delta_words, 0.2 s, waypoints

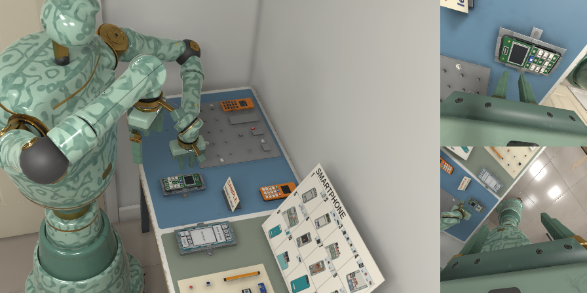R -105 955 998, 0 100 0, -31 0 -95, 110. L -16 1400 1363, -2 99 12, -94 3 -33, 22. Base. Camera 1465, 5 69 72, 100 -7 0

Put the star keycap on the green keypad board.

R right 0 tipaway 0 L right 56 up 1 away 32 tipaway 0 B500500500
